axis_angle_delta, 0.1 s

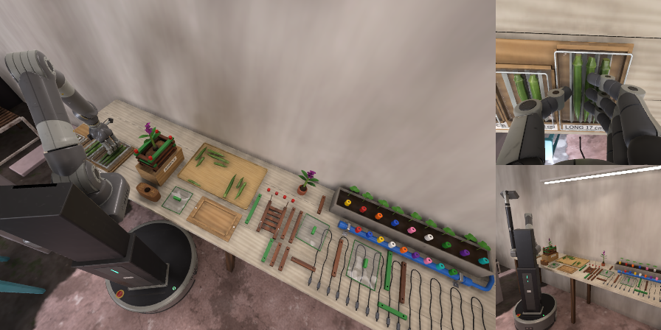R 527 151 62, 0 0 -100, -54 -84 0, 25, tips 0 -25 176, 30 24 179, 0 23 179, -30 23 178. Base. Camera -421 -517 1139, 57 -11 -81, -10 -99 6

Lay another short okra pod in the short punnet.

position: 0.2 -0.8 2.3; rotation: 0.01 -0.06 -1.00 1.0; gripper: 2.8; thumb: 0.0 -0.2 0.0; index: 0.0 0.1 -0.1; middle: 0.0 0.2 -0.1; ring: 0.0 0.2 0.0
base: 0.0 0.0 0.0
